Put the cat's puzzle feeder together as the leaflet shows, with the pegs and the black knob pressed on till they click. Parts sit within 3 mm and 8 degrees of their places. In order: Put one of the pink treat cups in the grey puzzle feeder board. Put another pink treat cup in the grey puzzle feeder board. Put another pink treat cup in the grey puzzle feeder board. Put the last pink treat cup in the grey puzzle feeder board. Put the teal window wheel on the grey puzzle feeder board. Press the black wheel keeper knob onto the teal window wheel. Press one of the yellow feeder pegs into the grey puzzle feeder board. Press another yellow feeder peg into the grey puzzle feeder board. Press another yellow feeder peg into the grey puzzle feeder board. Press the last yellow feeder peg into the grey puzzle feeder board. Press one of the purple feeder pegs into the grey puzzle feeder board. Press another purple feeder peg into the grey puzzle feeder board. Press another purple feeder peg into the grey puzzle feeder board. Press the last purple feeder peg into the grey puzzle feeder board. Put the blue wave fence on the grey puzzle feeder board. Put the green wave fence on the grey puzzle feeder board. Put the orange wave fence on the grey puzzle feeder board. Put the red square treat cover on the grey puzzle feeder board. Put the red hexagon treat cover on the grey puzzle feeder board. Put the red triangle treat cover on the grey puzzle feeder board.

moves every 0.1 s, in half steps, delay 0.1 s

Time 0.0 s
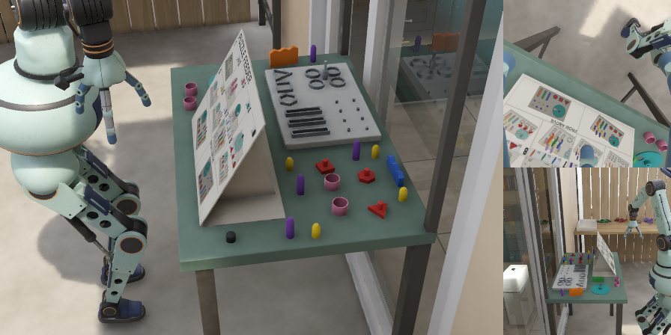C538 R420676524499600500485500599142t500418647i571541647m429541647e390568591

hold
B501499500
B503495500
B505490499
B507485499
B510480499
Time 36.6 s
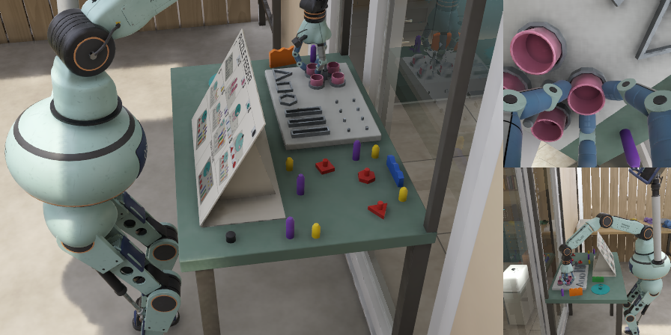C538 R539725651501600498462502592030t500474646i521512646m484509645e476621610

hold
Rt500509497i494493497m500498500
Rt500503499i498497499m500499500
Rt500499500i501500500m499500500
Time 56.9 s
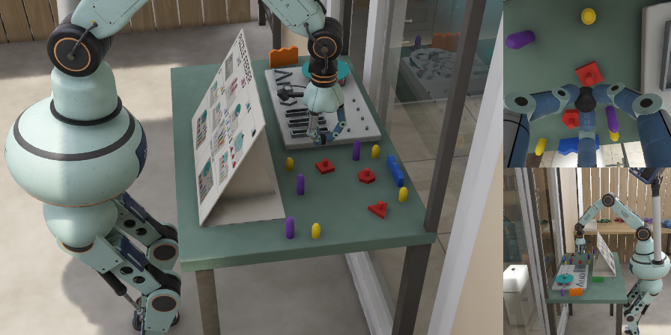C538 R534711549500600499557501582016t500483646i513507646m486508646e470591557

R514496607502526499500
R514496607502526499500
R514494607502526499500
R514494607503526501500
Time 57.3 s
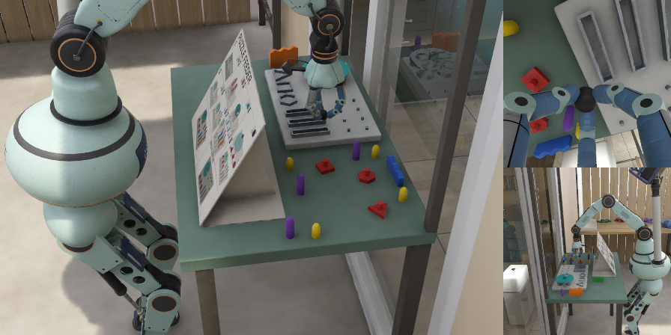C538 R537710573500600499572501569016t500483646i513507646m486508646e471592568

R514494609503526501500
R514496609500526500500
R514496607500526500500
R514496607502526499500
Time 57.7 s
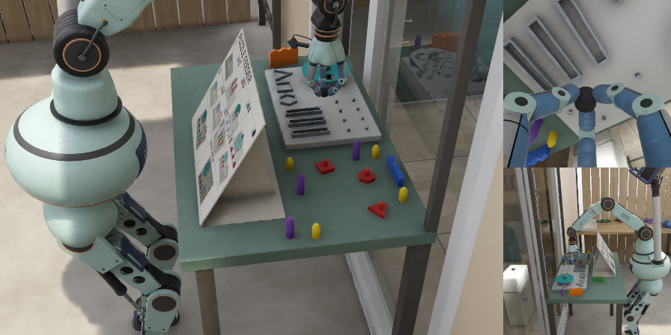C538 R541709597500600499585501553016t500483646i513507646m486508646e473596579

R511496606502526499500
R512496608502528499500
R514494607502526499500
R513494606502524499500
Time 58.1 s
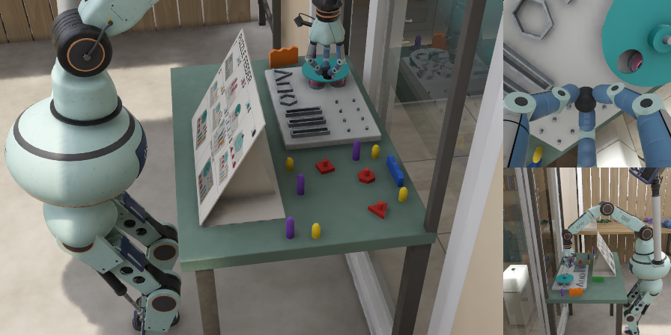C538 R544708621500600499594501534016t500483646i513507646m486508646e474602591

R512498595500524500500
R508504580500520500500
R506510555502514499500
R505514534502508499500
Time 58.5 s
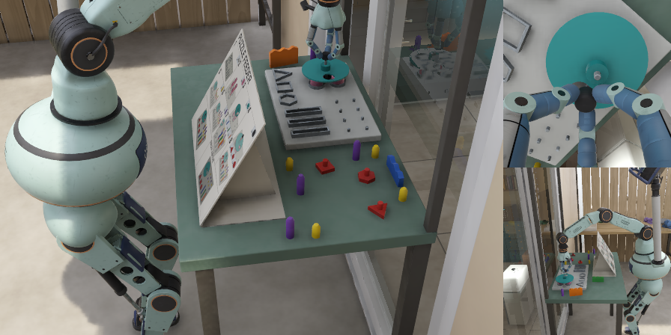C538 R546708640500600499598501518016t500483646i513507646m486508646e476613601

R503512514
hold
R500500500
hold
Rt500513493i484491491m516491491
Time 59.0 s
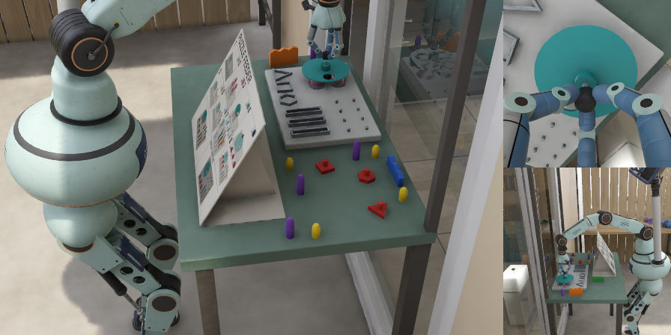C538 R547710643500600499599500516016t500483646i513507646m486508646e477617604

R500506500t500521487i475485482m525485482
R499512498502500499500t500525484i470483476m530482476
R499516498i469482476m531481476
R500516500
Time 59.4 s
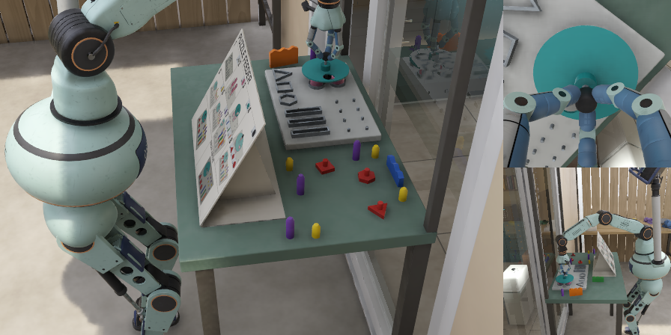C538 R547711643500600500599500516015t500484645i512507646m486508646e477617604

R500518500
R500516500
R500514500
R500518500
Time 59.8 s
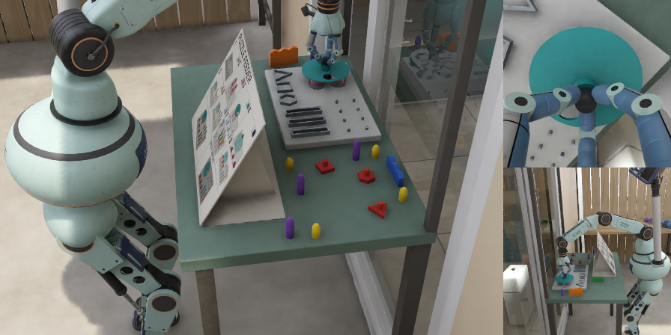C538 R547714643500600500599500516015t500484645i512507646m486508646e478618604

hold
hold
R500506500
R500498500
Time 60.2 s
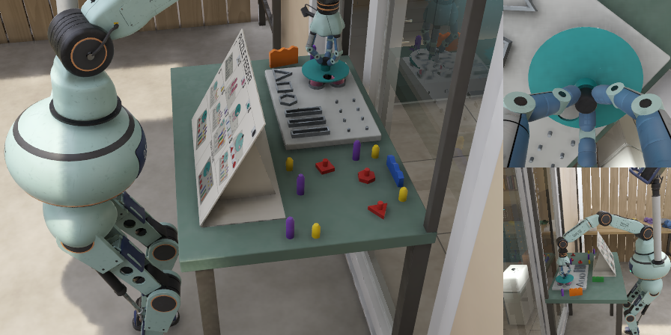C538 R547715643500600500599499516015t500484645i512507646m486508646e478618604

R500498500
R500498500
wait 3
Rt500518490i476487483m524485483
Rt500506497i491495495m509495495
Rt500499500i501500500m499500500
Rt500497500i503501500m498502500
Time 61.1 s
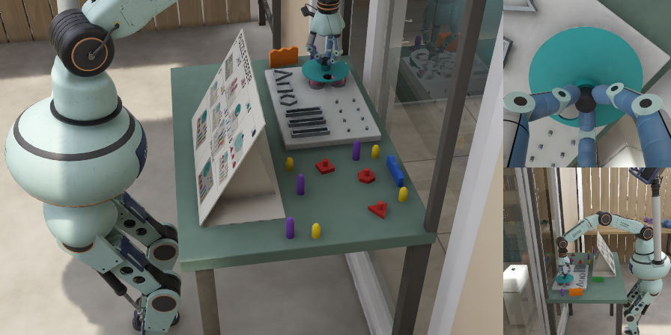C538 R547714643500600500599500516016t500483645i512507646m486508646e477618604

Rt500497500i503502500m497502500
hold
Ri502502500m497501500
Ri504502500
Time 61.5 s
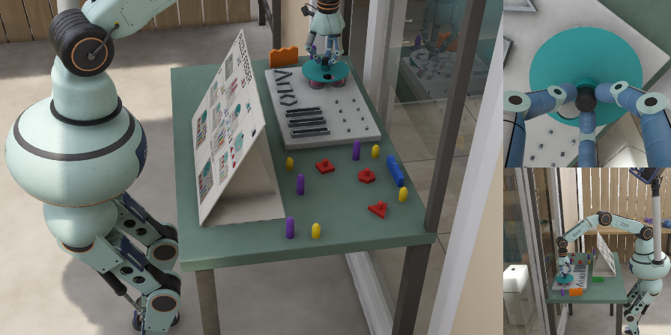C538 R547714643500600500599500516023t500480645i516509646m483510646e477618604

Rt500498501i504502500m498501500
hold
Rt500498501
Rm499501500
hold
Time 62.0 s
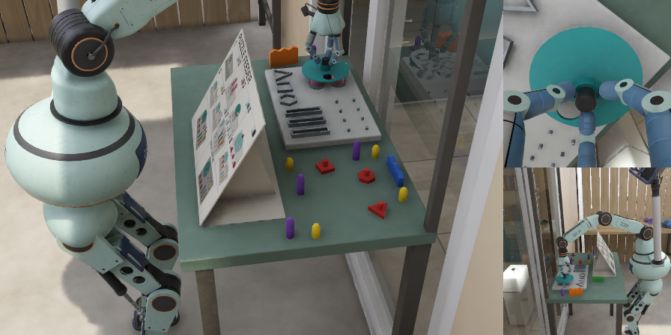C538 R547714643500600500599500516030t500478646i520511646m480511646e477618604

R500496500t500499500
R499482496500502500500
R497468486500506500500
R488466460500514500500
R479474433500524500500
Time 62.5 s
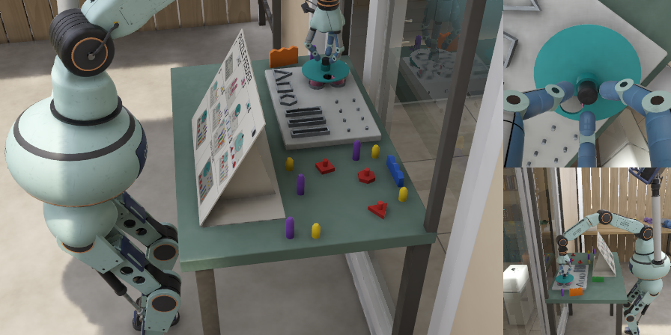C538 R546710642500600500599500514031t500477646i520511646m480512646e477615603

R473484414500530500500
R469496403498534501500
R468506399498534501500
R471514402501532502500
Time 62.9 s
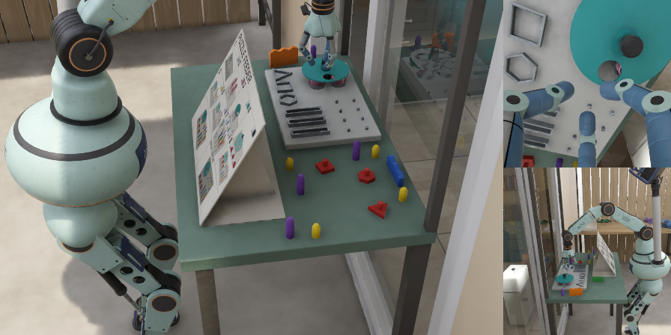C538 R540707624501600500600499492031t500477646i520511646m480512646e472601593

R470516400501532502500
R468516401498534501500
R469514403498534501500
R469514403498532501500
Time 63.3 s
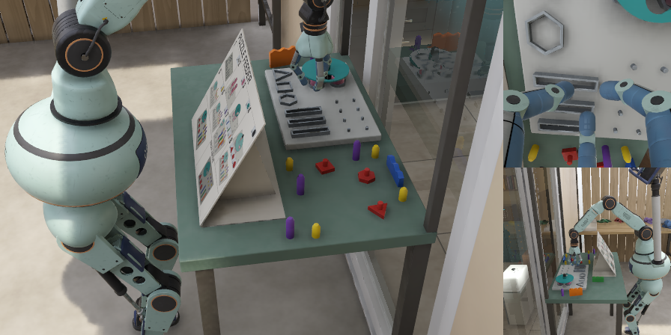C538 R533710602501600500595500467031t500477646i520511646m480512646e469593583

R468516401498532501500
R468516401500532500500
R468516401500534500500
R468516401498534501500
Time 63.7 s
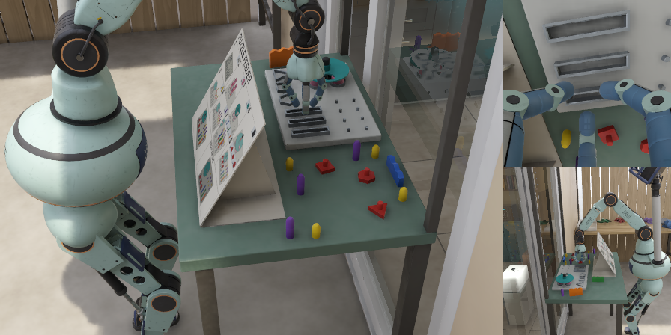C538 R526714581500600500584500445031t500477646i520511646m480512646e467588573

R470516400498532501500
R471514402498532501500
R473512416500528500500
R477514432500524500500
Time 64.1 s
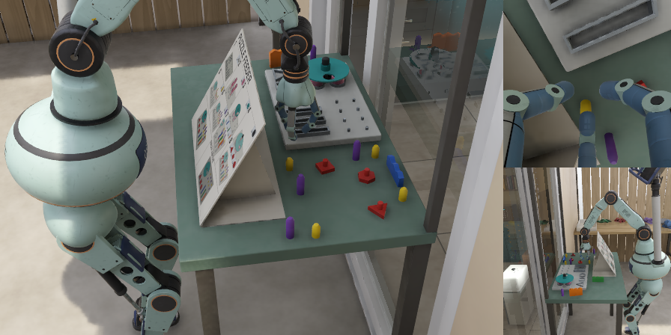C538 R519717559500600500567500426031t500477646i520511646m480512646e466587563

R484520453498516501500
R493522473498508501500
R496514489
hold
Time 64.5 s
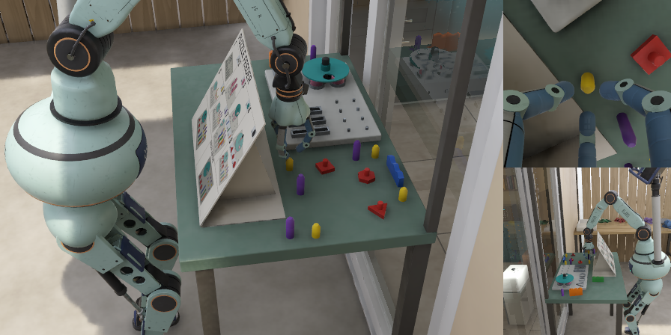C538 R515721548500600500557500418031t500477646i520511646m480512646e467588557

hold
hold
R503516501
R503530501
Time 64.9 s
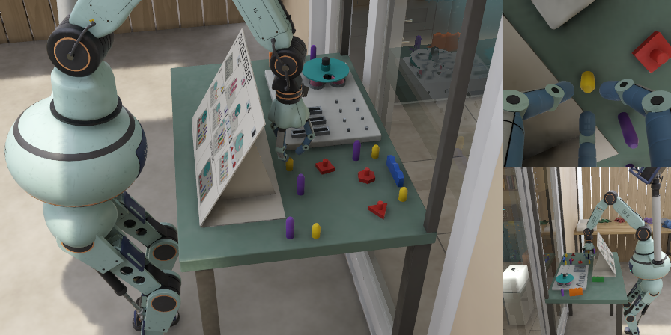C538 R515722548500600500557500418031t500477646i520511646m480512646e467588557

R503532501
R500528500t500504500i496498500m503498500
R500522500
R500516500t500504500i496498500m503498500
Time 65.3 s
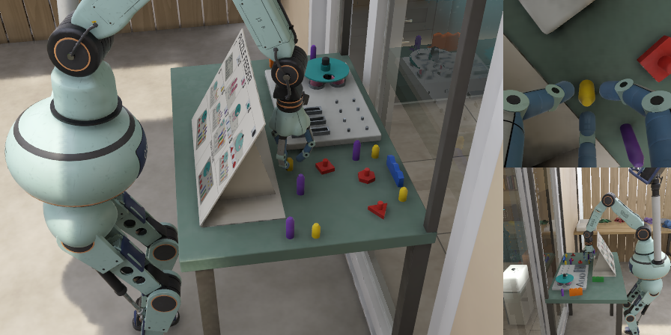C538 R515728548500600500557500418029t500478646i519511646m480512646e471592557

R500510500t500504500i496498500m504498500
Rt500504500i496498500m503498500
Rt500504500i496498500m504498500
Rt500504500i496498500m504498500
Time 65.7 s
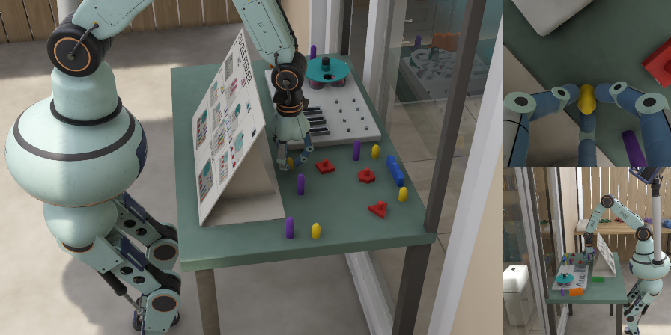C538 R515731548500600500557500418019t500483646i514508646m484509646e472594556

Rt500500501i500499500m504498500
Rt500502499i496498498m503498498
R501498502t500506496i492495495m507495495
R504484507500498500500t500510494i487493492m511493493
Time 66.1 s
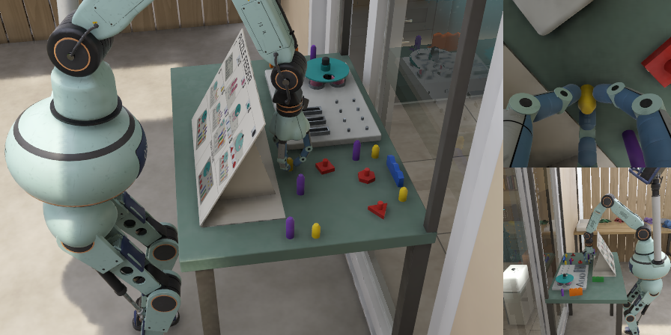C538 R515730548500600500557500418015t500484647i513508647m486508647e472594556

R512468515500494500500i488493493
R527464537500488500500t500509496
R544468561501484502500
R555468574500480500500
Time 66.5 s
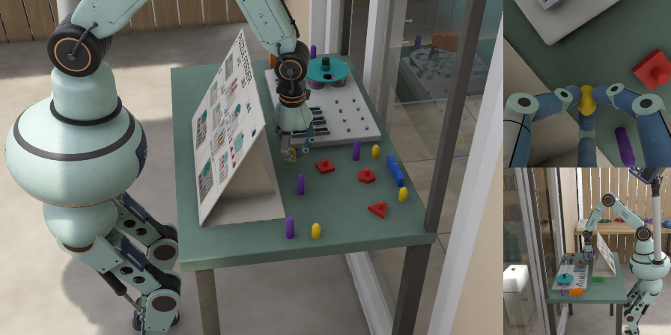C538 R518725552500600500561500420013t500486646i512507646m487507646e470591559

R556466576500476500500
R554472577500476500500
R556482578502478499500
R557492580502478499500
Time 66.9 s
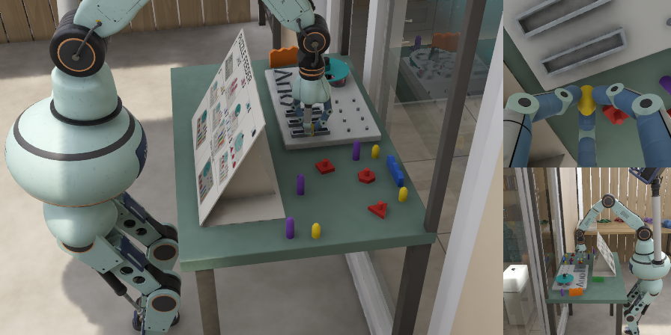C538 R531718569500600499573499432013t500486646i512507646m487507646e471593567

R556498582502476499500
R554502583502478499500
R553502581500478500500
R547504570499480498500
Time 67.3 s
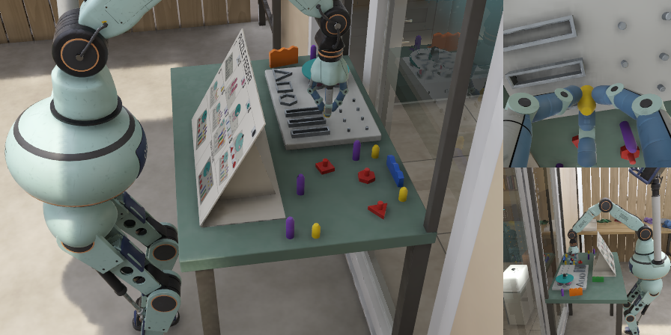C538 R543717586500600500584500445013t500486646i512507646m487507646e477600576

R538508557501484497500
R525514536502490499500
R513520519502494499500
R505514509
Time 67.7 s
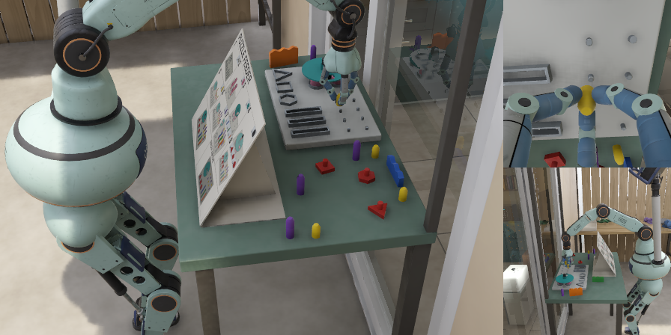C538 R552719599500600500590500456013t500486646i512507646m487507646e481609582

hold
hold
hold
R500506500t500511494i486491492m514493492
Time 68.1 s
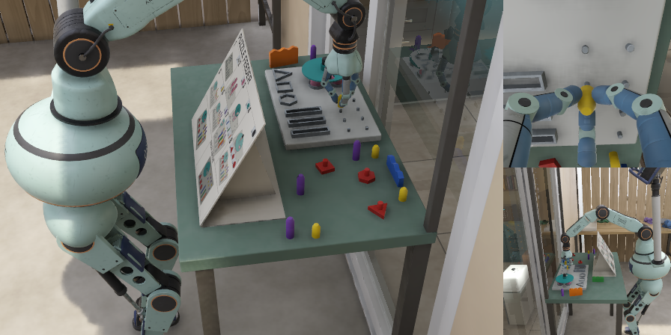C538 R553720600500600500590500457013t500486646i512507646m487507646e482611583

R500514500497500499500t500519489i477485484m524487484
R500518500t500525484i471482476m530483476
R500516500500500500500i470482476
R502516499m529483477
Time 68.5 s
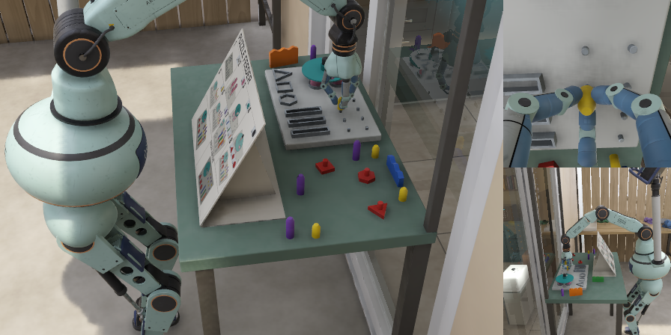C538 R553723600501600499590499457012t500486645i512506645m488507645e483612583

R499516498
R499520498t500524485
R500524500
R499522498
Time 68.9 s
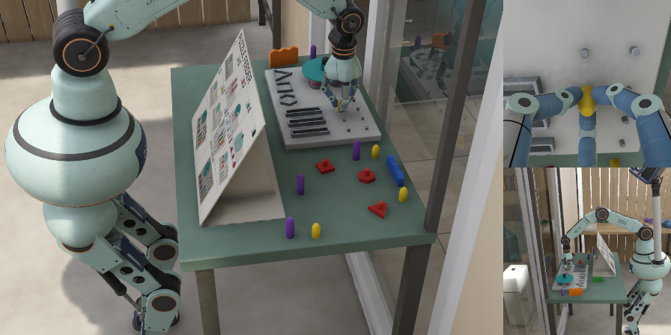C538 R553725600501600500590499457011t500487645i511507645m488507645e483613583

R499514498
R500506500
R500498500
R499498498
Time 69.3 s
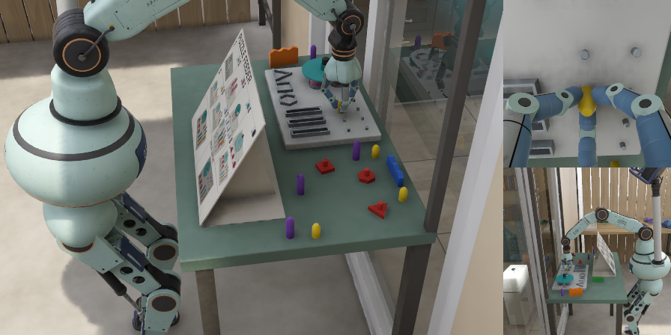C538 R553725600501600500590499457011t500487645i511507645m488507645e483614583

R499498498
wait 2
Rt500513493i483490489m516490490
Rt500501500i499500500m501500500
Rt500498500i502501500m498501500
Rt500496500i503502500m497502500
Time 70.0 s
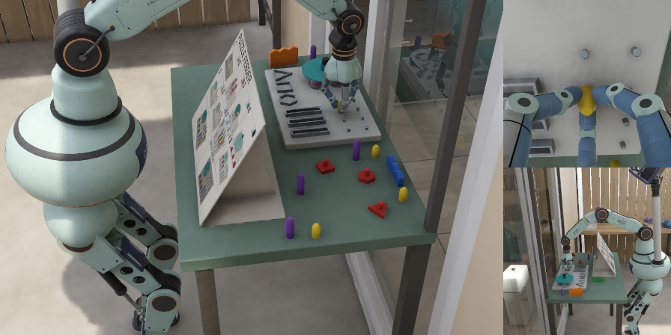C538 R553725600501600500590499457013t500485646i512507646m488508646e483614583

R500500500
hold
Ri502501500m499501500
Rt500499500i503501500m498501500
Rt500498501i503501501m498501501
Rt500498501i502501501m498501501
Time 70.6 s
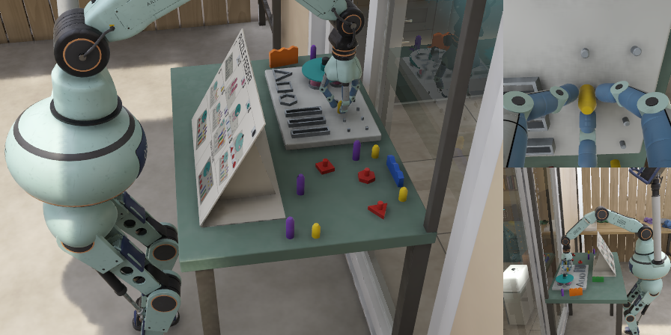C538 R553725600500600499590499457022t500481646i517509646m484510646e483614583

Rt500498501
Rm499500500
Rm499500500
R500490500
R500470500
R497460486500496500500t500498500i502501500m498501500
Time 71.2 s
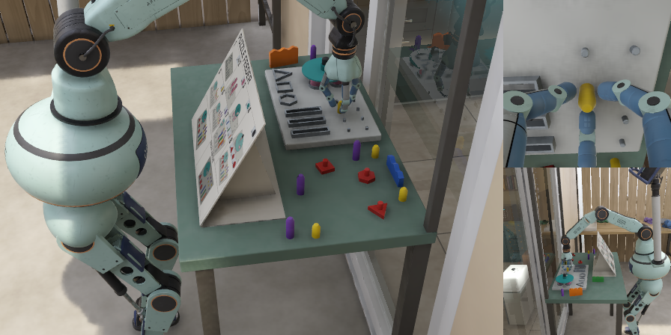C538 R553723600500600499590499457026t500479647i518510647m482511646e483613583

R493464462500488500500
R488476434500478500500i501501500
R485488408500470500500
R481496396498466501500
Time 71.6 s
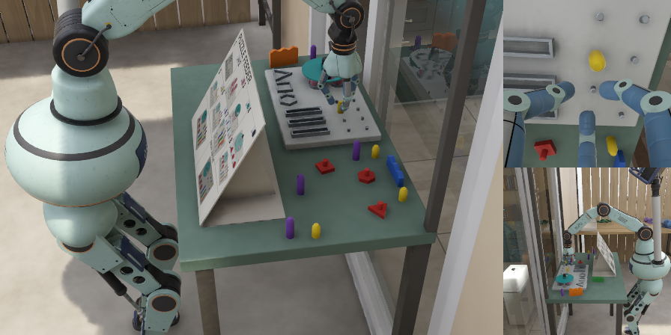C538 R551717589501600500595499469030t500477647i520511647m480512646e480606579

R479500395498464501500
R475502396498464501500
R474502395498464501500
R474502395499464503500
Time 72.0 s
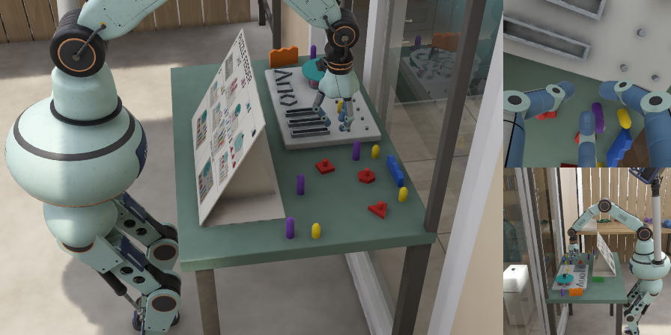C538 R545717566501600500600499496030t500477647i520511647m480512646e478601567

R476502394501464502500
R474502395500464500500
R475502396498464501500
R477504396498464501500
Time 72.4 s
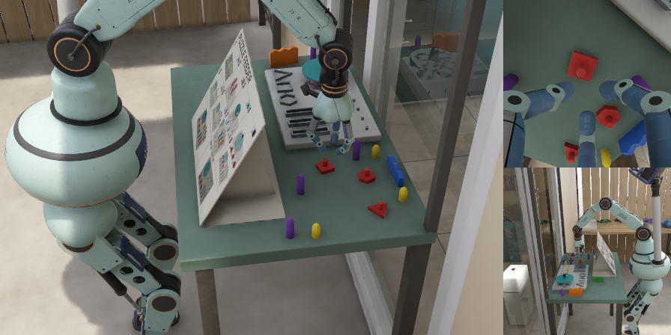C538 R539717543500600500597500524030t500477647i520511647m480512646e476598556

R477504396498466501500
R475504396498466501500
R475504396498464501500
R477504396498464501500
